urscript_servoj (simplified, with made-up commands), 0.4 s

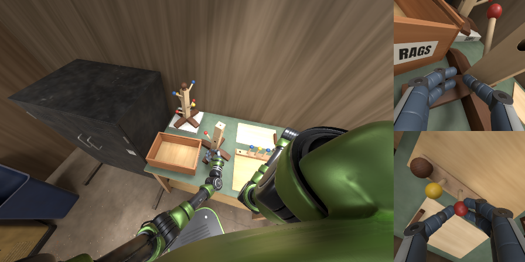R joints 62 6 107 -12 -75 -159, 287 -653 134, 4 1 -100, -12 99 0, 13, tips 0 -15 144, 12 15 146, -12 14 146. L joints -67 16 54 -124 -32 -103, 467 -273 62, 91 -10 -40, 10 -89 45, 10, tips 0 14 145, 12 -13 147, -12 -13 147. Torso joints 665. Camera 98 -27 882, 56 -22 -80, -36 -93 0
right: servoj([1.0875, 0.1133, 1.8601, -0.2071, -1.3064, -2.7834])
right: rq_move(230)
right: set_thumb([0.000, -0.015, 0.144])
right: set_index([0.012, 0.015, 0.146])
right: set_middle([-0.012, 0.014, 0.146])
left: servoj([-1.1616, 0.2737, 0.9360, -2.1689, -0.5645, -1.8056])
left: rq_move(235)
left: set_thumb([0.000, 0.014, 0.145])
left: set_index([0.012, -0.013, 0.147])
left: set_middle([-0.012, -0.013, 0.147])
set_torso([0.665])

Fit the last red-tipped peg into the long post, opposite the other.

right: servoj([1.0864, 0.1292, 1.8893, -0.2061, -1.3499, -2.7920])
right: rq_move(255)
right: set_thumb([0.000, 0.008, 0.132])
right: set_index([0.012, -0.005, 0.137])
right: set_middle([-0.012, -0.004, 0.138])
left: servoj([-1.1606, 0.2799, 0.8998, -2.2069, -0.5796, -1.7496])
left: rq_move(221)
left: set_index([0.012, -0.013, 0.146])
left: set_middle([-0.012, -0.028, 0.150])
